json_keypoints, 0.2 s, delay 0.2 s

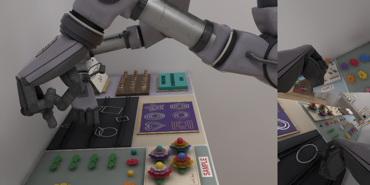R 356 -321 33, 5 -18 -98, -18 97 -19, 4, tips 15 32 108, 22 60 110, 5 43 74, -11 40 66, -27 38 59. L 394 281 283, 0 0 -100, -100 0 0, 0, tips 21 -44 80, 20 -47 125, 5 -44 74, -11 -40 66, -27 -37 59. Base. Camera 315 870 500, -9 -95 -30, -99 12 -7
{"right": {"points": [349.6, -299.4, 150.6, 358.4, -333.0, 35.1, 353.9, -309.4, 30.5], "thumb": [15.4, 32.4, 108.2], "index": [22.1, 60.4, 110.1], "middle": [5.0, 43.3, 73.8], "ring": [-11.3, 39.6, 65.9], "little": [-27.1, 37.8, 59.3]}, "left": {"points": [393.6, 281.4, 402.7, 383.6, 281.4, 282.7, 403.6, 281.4, 282.7], "thumb": [20.6, -44.0, 80.2], "index": [20.4, -47.0, 124.5], "middle": [5.0, -43.8, 74.3], "ring": [-11.3, -39.9, 66.4], "little": [-27.0, -37.4, 59.2]}, "base": [0.0, 0.0, 0.000]}

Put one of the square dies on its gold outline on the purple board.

{"right": {"points": [348.7, -299.0, 165.1, 353.4, -325.6, 47.6, 351.1, -301.4, 44.5], "thumb": [15.6, 31.9, 108.1], "index": [22.3, 60.5, 109.3], "middle": [5.0, 43.4, 73.5], "ring": [-11.3, 39.6, 66.0], "little": [-27.4, 37.7, 58.9]}, "left": {"points": [393.7, 281.4, 402.8, 383.7, 281.4, 282.8, 403.7, 281.4, 282.8], "thumb": [20.5, -44.1, 80.3], "index": [20.3, -47.5, 124.3], "middle": [5.0, -43.8, 74.2], "ring": [-11.2, -39.9, 66.3], "little": [-26.9, -37.4, 59.1]}, "base": [-0.1, 0.0, 0.000]}
